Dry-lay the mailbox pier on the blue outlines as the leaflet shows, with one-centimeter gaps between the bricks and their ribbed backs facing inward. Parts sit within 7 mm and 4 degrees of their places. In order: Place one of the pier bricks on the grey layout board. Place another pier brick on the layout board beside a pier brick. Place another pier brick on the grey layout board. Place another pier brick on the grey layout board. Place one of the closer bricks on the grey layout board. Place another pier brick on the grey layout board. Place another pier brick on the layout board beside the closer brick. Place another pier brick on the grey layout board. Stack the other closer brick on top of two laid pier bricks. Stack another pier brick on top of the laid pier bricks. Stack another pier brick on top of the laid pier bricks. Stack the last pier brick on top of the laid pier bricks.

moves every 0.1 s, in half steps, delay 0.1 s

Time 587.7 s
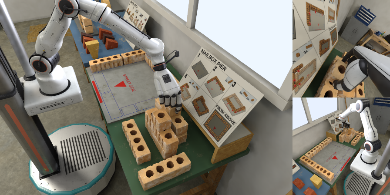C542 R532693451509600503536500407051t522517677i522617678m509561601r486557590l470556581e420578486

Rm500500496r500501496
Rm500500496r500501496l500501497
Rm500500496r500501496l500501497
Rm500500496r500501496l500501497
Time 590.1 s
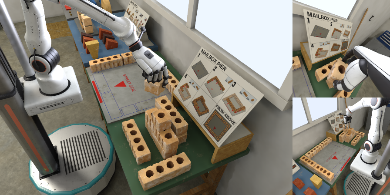C542 R508667465505600508585500448052t521517677i521617678m509564589r485560580l469559572e380562489

R461526519503472500500
R467522518503476500500
R471520516502478501500
R472518514502480501500
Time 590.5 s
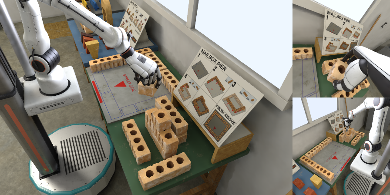C542 R500674469504600509594500467052t522517677i521617678m509564589r486561579l469559572e376561490

R473516513501482498500
R475516514501482498500
R474516515502480501500
R474518515502480501500
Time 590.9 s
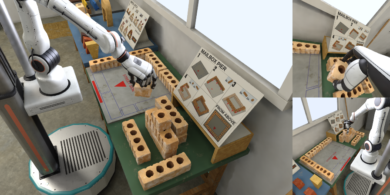C542 R494678472503600509598499481052t522517677i521617678m509564589r486561579l469559572e374561490

R472518514502480501500
R471518513502480501500
R468522516502478501500
R467526518500476500500
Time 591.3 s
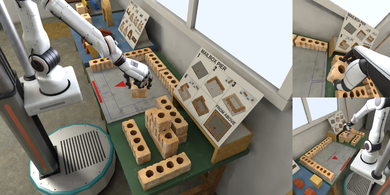C542 R488683476500600510600500497052t522517677i521617678m509564589r486561579l469559572e374561490

R466530520500474500500
R464534518503474500500
R464538518503474500500
R463548520502472501500
